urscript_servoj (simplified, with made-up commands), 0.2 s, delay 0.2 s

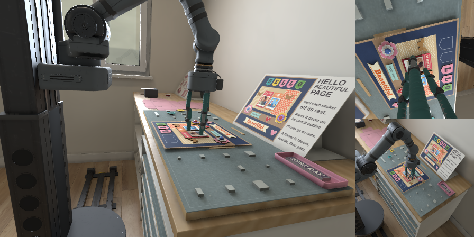R joints 69 -66 42 110 -12 33 51, 472 -171 52, -1 -3 -100, -86 -51 2, 51. Torso joints 751. Base. Camera 220 -791 251, 26 93 -25, 97 -25 7
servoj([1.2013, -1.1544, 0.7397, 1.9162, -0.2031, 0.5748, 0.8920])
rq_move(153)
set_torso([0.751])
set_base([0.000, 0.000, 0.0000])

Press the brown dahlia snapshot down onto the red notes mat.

servoj([1.2056, -1.1525, 0.7395, 1.9161, -0.1619, 0.5721, 0.8513])
rq_move(210)
